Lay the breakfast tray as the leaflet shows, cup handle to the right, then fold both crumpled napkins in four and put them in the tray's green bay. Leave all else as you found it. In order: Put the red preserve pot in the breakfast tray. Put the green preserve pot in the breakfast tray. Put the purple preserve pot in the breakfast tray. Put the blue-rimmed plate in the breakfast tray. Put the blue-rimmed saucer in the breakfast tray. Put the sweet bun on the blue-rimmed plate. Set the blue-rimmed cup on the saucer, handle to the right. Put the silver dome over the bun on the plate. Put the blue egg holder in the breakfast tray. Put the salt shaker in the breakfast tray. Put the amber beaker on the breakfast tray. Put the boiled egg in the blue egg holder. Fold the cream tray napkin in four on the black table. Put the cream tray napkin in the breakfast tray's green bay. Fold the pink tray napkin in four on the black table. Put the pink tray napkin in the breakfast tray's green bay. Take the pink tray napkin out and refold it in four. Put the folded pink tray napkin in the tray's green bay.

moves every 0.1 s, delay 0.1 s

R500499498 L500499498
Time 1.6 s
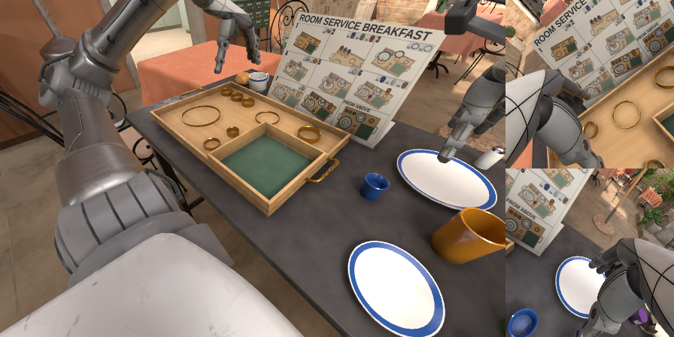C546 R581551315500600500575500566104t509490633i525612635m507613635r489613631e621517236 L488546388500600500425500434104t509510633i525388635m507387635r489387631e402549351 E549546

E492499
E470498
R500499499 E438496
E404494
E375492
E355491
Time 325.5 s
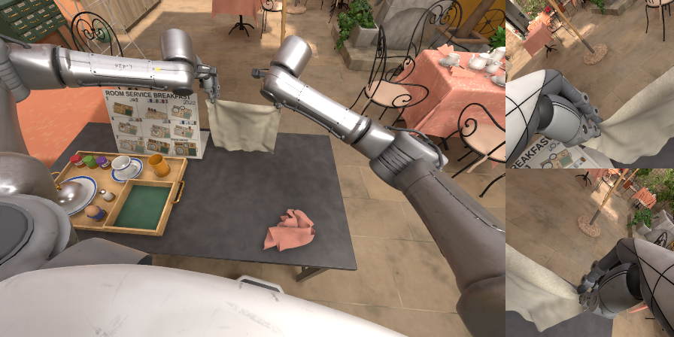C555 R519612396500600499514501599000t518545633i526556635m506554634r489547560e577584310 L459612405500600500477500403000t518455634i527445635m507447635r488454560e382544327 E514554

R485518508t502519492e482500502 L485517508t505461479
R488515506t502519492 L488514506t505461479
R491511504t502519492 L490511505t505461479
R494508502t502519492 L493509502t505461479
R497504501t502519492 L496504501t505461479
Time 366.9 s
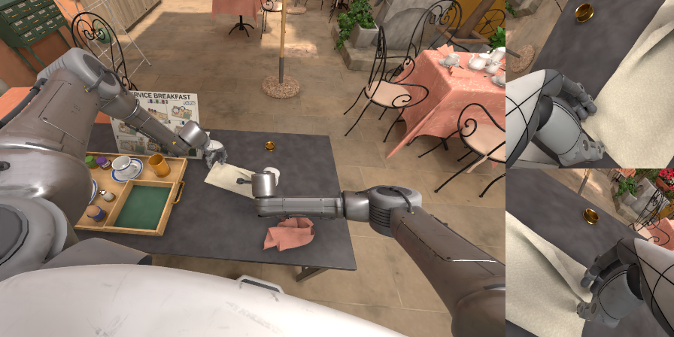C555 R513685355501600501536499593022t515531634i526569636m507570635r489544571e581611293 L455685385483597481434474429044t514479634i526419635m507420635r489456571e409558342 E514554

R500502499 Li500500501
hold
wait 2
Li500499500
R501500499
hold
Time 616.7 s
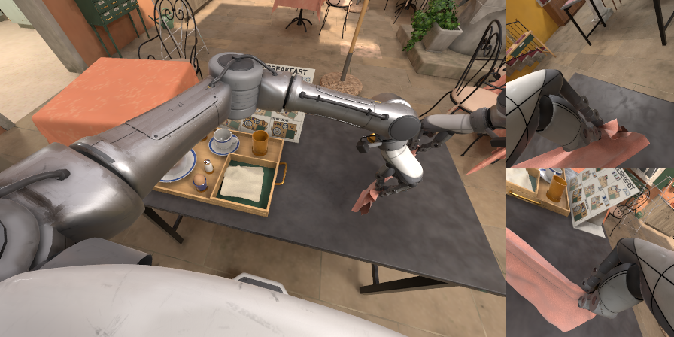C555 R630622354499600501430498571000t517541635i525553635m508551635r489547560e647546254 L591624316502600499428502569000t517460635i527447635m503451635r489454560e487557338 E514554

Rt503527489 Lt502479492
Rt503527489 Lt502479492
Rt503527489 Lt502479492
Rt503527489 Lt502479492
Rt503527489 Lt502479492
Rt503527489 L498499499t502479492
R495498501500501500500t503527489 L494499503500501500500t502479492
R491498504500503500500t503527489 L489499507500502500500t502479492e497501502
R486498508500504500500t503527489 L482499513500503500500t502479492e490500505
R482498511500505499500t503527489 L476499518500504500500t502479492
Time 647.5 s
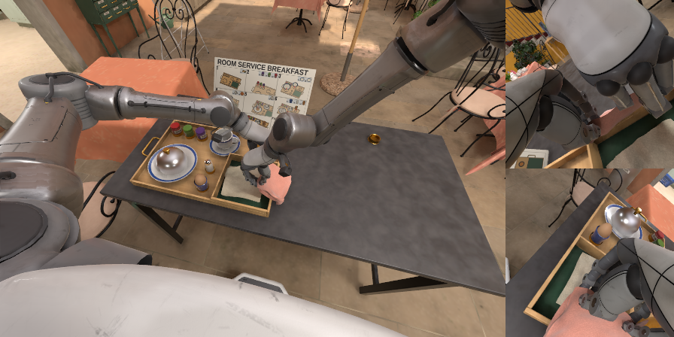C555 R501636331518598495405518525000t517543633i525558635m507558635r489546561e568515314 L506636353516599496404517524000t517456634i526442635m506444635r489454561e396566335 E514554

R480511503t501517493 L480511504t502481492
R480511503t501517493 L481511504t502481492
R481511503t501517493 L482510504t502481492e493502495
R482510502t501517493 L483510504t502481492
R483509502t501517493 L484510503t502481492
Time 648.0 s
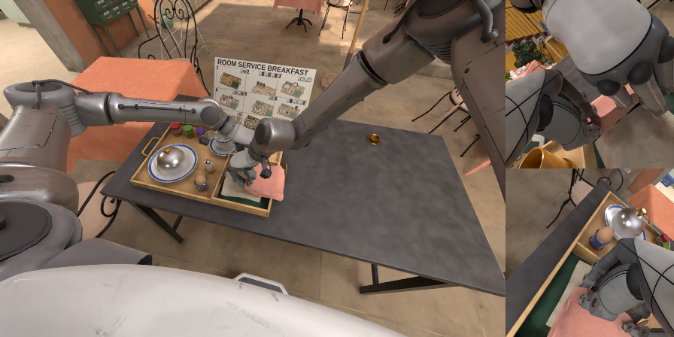C555 R491642333518598495405518525000t517543633i525558635m507558635r489546561e559521317 L496642356517599496405517524000t517456634i526442635m506444635r489454561e390567331 E514554

R484509502t501517493 L484509503t502481492
R484509502t501517493 L484508503t502481492
R484508502t501517493 L485508503t502481492
R484508502t501517493 L486508503t502481492
R485508502t501517493 L486508503t502481492
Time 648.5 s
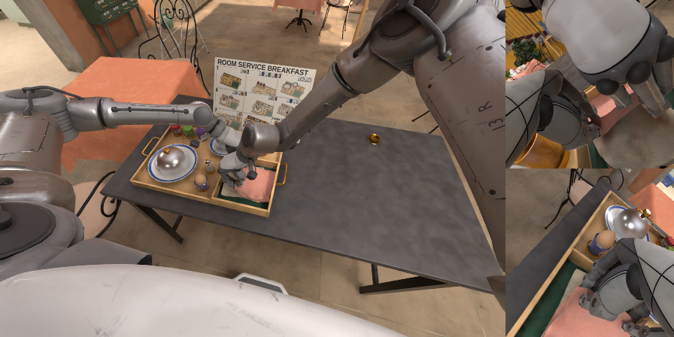C555 R482647336518598495405518525000t517543633i525558635m507558635r489546561e552526318 L487648358517599496405517524000t517456634i526442635m506444635r489454561e386569328 E514554

R487507501t501517493 L487507503t502481492
R489506500t501517493 L489506502t502481492
R491504500t501517493 L493503501t502481492
R494502499t501517493 L495501500t502481492
R497501499t501517493 L498500500t502481492
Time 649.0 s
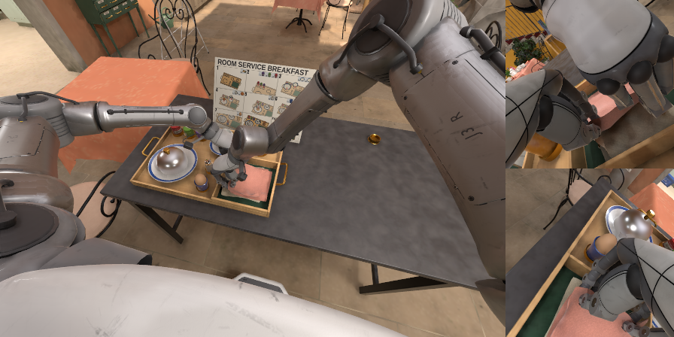C555 R477650337518598495405518525000t517543633i525558635m507558635r489546561e547530318 L483650359517599496405517524000t517456634i526442635m506444635r489454561e384571326 E514554

Rt501517493 Lt502481492
Rt501517493 L501500499t502481492
Rt501517493 Lt502481492
Rt501517493 Lt502481492
Rt501517493 Lt502481492
Rt501517493 Lt502481492
Rt501517493 Lt502481492
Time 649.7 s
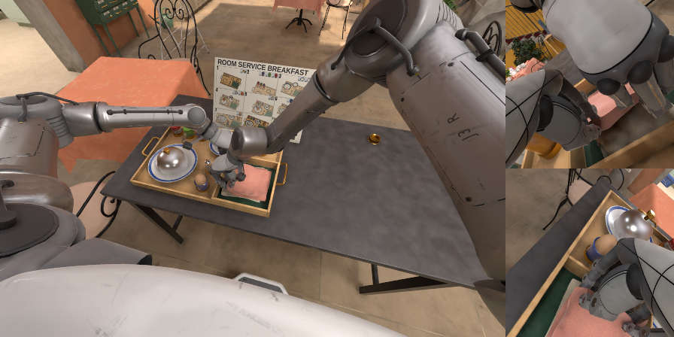C555 R477650337517598495405518525000t517543633i525558635m507558635r489546561e547530318 L482650359516599496405517524000t517456634i526442635m506444635r489454561e384571326 E514554

Rt501517493 Lt502481492
Rt501517493 Lt502481492
Rt501517493 Lt502481492
Rt501517493 Lt502481492
Rt501517493 Lt502481492
Rt501517493 Lt502481492
Rt501517493 Lt502481492
Rt501517493 Lt502481492
Rt501517493 Lt502481492
Rt501517493 Lt502481492
Rt501517493 Lt502481492
Rt501517493 Lt502481492
Rt501517493 Lt502481492
Rt501517493 Lt502481492
Rt501517493 Lt502481492
Rt501517493 Lt502481492
R500500499t501517493 L500500499t502481492
R499502499t501517493 L499502500t502481492
R498504499t501517493 L499504500t502481492
R498504499t501517493 L499504499t502481492
Rt501517493 L500502499t502481492
R500500498t501517493 Lt502481492
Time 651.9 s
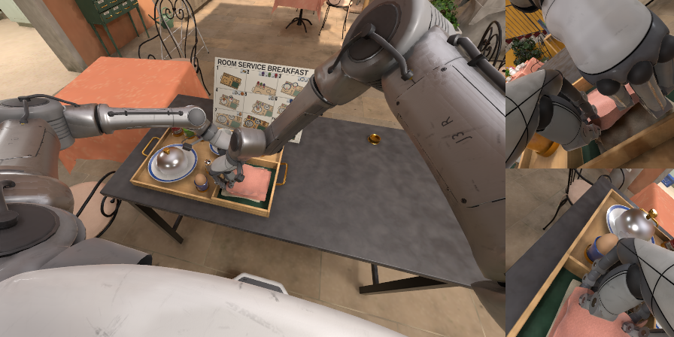C555 R476652337517598495405518525000t517543633i525558635m507558635r489546561e546532318 L482652359516599496405517524000t517456634i526442635m506444635r489454561e384572325 E514554

Rt501517493 Lt502481492
Rt501517493 Lt502481492
Rt501517493 Lt502481492
Rt501516493i498491496m499490495 Lt502482493i498511496m500508496
Rt500508497i499498498m499497497r500499503 Lt500491496i499504498m500501498r500501503
Rt499495500i500507500m500507499r500497507 Lt499505500i500494500m501491500r500503507
Rt498488501i501512500m500512500r500498507 Lt498513501i500488500m500486501r500502507
R501499499t498486502i501512501m500512501r500499506 Lt497515501i500487500m500486501r500501506
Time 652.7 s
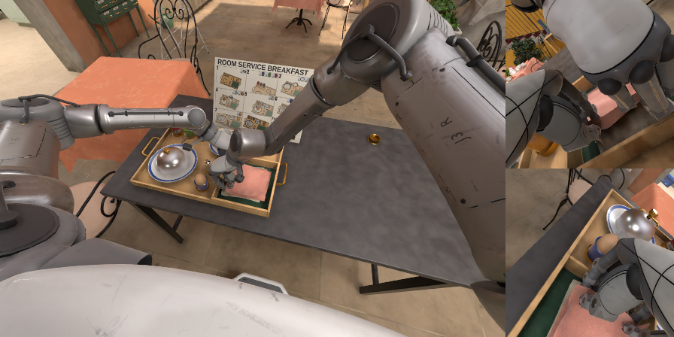C555 R476652337517598495405518525014t516536633i525566635m507567634r489544567e546532319 L482652360516599496404517524014t516463634i526434635m507433635r489456567e384572325 E514554

Rm500507501r500500505 Lt498510501i500492500m500492501r500500505
Rt499497501i500503501m500504501 Lm500498500
Rm500504501
Ri500499500 L500499499i500501500
Lt500499500
Rm500505502
hold
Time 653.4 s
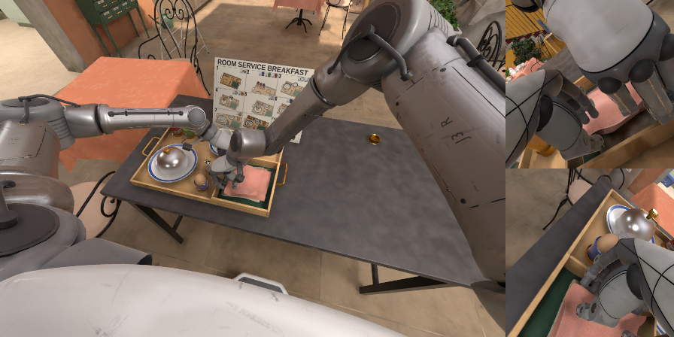C555 R476652337517598495405518525023t515531635i526571636m507569635r489544571e546532319 L481652360516599496405517524024t515469634i526430635m507429635r489456571e384572325 E514554

Rm500506502
hold
hold
Rm500506502
hold
Rm500507502 L502499498
Rm500507501 Le503499503
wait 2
Rm500508502
hold
R500496499 L501498499
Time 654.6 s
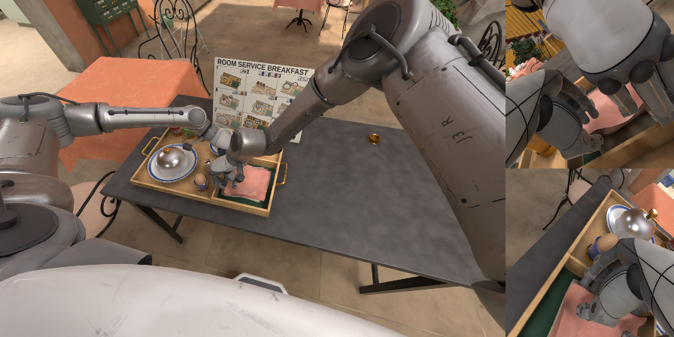C555 R476652337517598495405518525023t515531635i526571636m507570635r489544571e546532319 L482652360516599496405517524024t515469634i526430635m507429635r489456571e384571326 E514554

R501491499 L501497499
R502484498501500501500 L501494499
R504476497501500502500m500498499 L501491499
R509469495501500504500m500495499 L501488498
R515466493502501507500m500494499 L501487498500500501500
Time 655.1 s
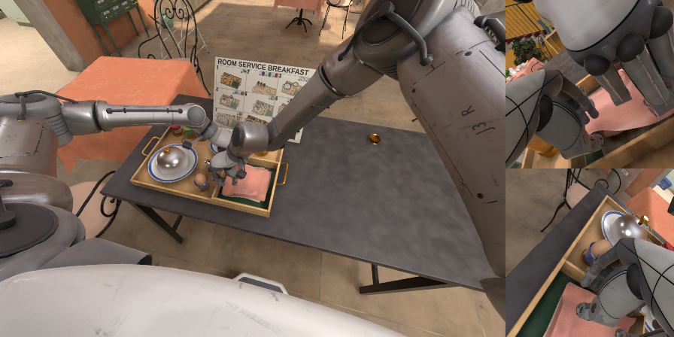C555 R478643336514599497404515525026t515531635i526571636m507575636r489544571e551524317 L482649359517599496405517524024t515469634i526430635m507429635r489456571e384569326 E514554

R524469491502504508500m500496499 L501486499
R532477491502506506500 L502486500
R537484490501507504500 L502486500501500501500
R539488491500507503500 L501487501501501502500
R540490491500507503500e540493490 L501487502501501503500
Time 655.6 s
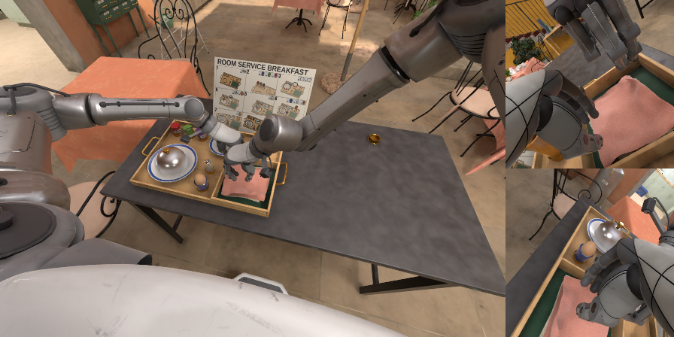C555 R492631332504600499406504535024t515531635i526571636m507571635r489544572e573517314 L482642360514599497404515525024t515469634i526430635m507429635r489456571e383565326 E514554

R541492491500508502500e538494489 L503487503500501503500
R541493493500508502500e539496487 L504487503501501503500
R541494494500507502500e542498485 L505487504501501503500
R541495496501505501500e539500484 L506490504501502503500
R541495497500504500500e539501482 L507490506501503503500
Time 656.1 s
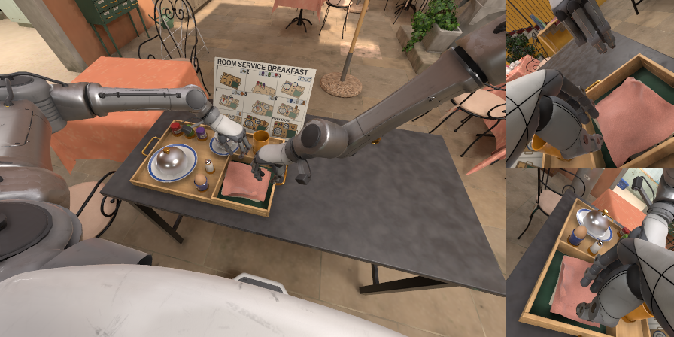C555 R513628329500600500411500546024t515531635i526571636m507571635r489544572e594514307 L483637363509600498404509527024t515469634i526430635m507429635r489456571e385562329 E514554

R541497498500503500500 L508493506501504503500
R541498500500503500500 L509493507501504503500
R541499502500503499500 L510494507501504503500
R541499503 L509495507501504502500
R541500502499502500500 L509495507501504502500
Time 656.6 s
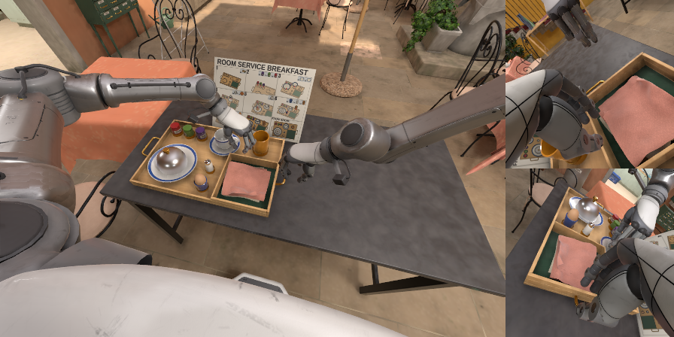C555 R536627330500600501414500551024t515531635i526570636m507571635r489544572e613516295 L488634367504600498406504535024t515469634i526430635m507429635r489456571e392561333 E514554

R541499502499503500500 L510495507501504503500e518497511
R538499502500503500500 L510495507501504503500
R532499502 L508496505501503502500
R524500501500501500500 L505498504501502501500
R516499501 L503498503
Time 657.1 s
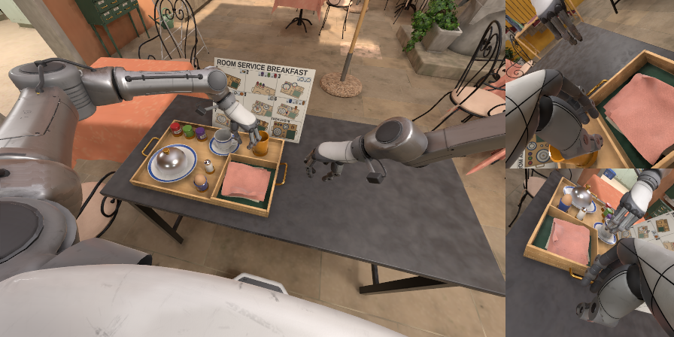C555 R551627331500600500415499553024t515531635i526570636m507571635r489544572e626519284 L491632371501600500408501540024t515469634i526430635m507429635r489456571e398560337 E514554

R509499500500501499500 L501499501500501500500
hold
L500499499
hold
hold
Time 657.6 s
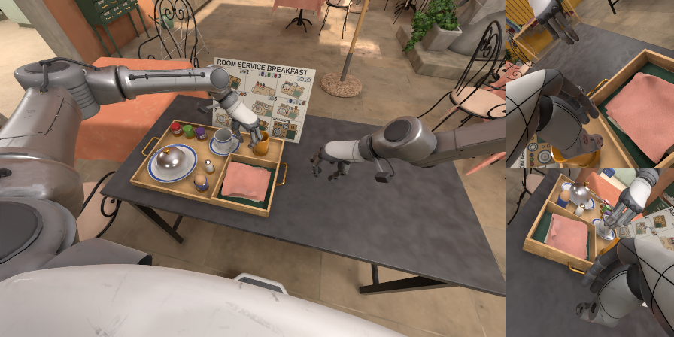C555 R553627332500600500416500554024t515531635i526570636m507571635r489544572e628519282 L492632371501600499409501540024t515469634i526430635m507429635r489456571e399560338 E514554

hold
hold
R500500499
R501500499
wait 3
L500499497500498500500t500503500i500497500m500498500
L500500495500495500500t499506500i500494500m500495500
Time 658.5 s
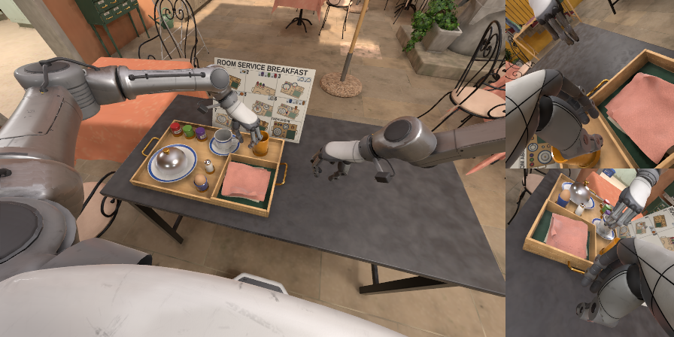C555 R554628332500600500416500554024t515531635i526570636m507571635r489544572e628519282 L492632371501600499408501540024t515469634i526430635m507429635r489456571e399560338 E514554

L500501492501492500500m500495500
L500501489501489500500
L501501487501485500500
L501502485500483500500
L501502484500482499500
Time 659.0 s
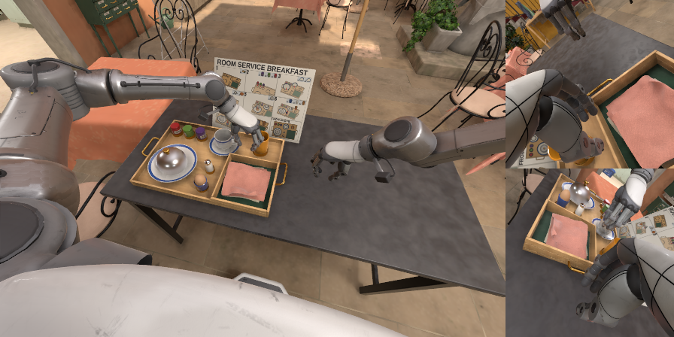C555 R554628332500600500416500554024t515531635i526570636m507571635r489544572e628519282 L492633366500600500402500519035t514475634i526424635m507424635r489456571e393559335 E514554

L500503484500482499500e489499493
L501503484501482499500
L501502484501482499500
L502502483500482499500
L501503484500482499500
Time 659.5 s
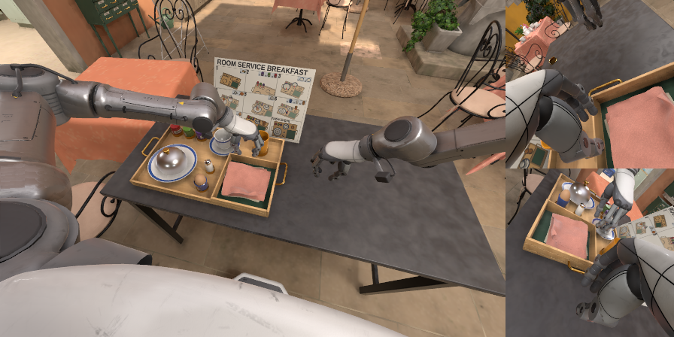C555 R554627332500600500416500554024t515531635i526570636m507571635r489544572e628519282 L493635358501600500401501487035t514475634i526424635m507424635r489456571e386562330 E514554

L501503484500482500500
L501503484501482500500
L502503484501482499500
L502503484501482499500
L501503484500482500500
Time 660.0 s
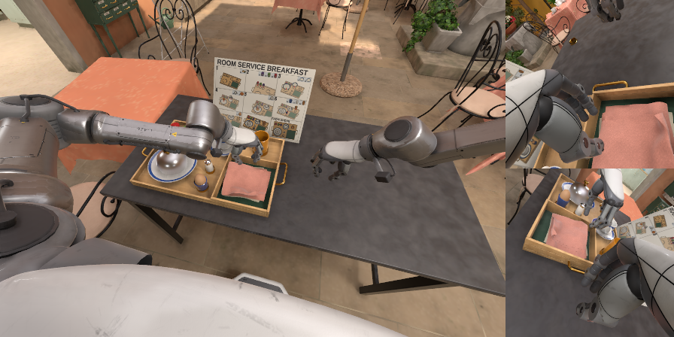C555 R554627332500600500416500554024t515531635i526570636m507571635r489544572e628519282 L493637351501600501410502456035t514475634i526424635m507424635r489456571e383576324 E514554

L501503484500482500500
L502503485501482500500
L502503485501482500500e509525496
L502503486500482500500
L501503487500482500500
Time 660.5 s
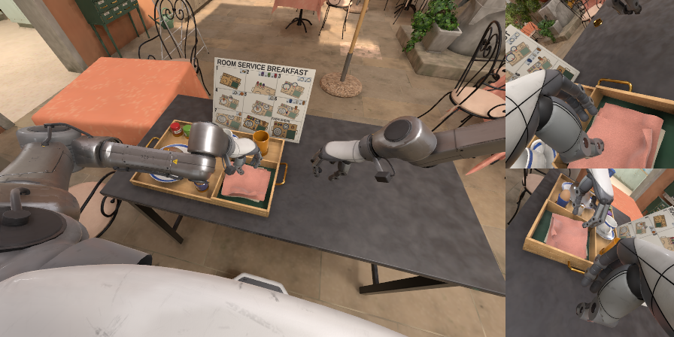C555 R554627332500600500416500554024t515531635i526570636m507571635r489544572e628519282 L494638344502600502427503431035t514475634i526424635m507424635r489456571e386589320 E514554

L501503488501482500500
L501504488501482501500
L502506485500483501500
L503509483500484501500
L504514482499483501500
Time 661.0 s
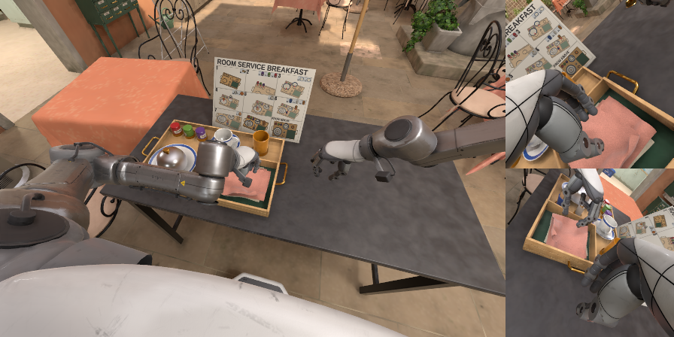C555 R554627332500600500416500554024t515531635i526570636m507571635r489544572e628519282 L495640337502600503455503411035t514475634i526424635m507424635r489456571e394603317 E514554

L504517482499483501500
L504521484499484502500e524527491
L503522488499486502500e520522491
L502523493499491501500e512515491
L501523496e503509492
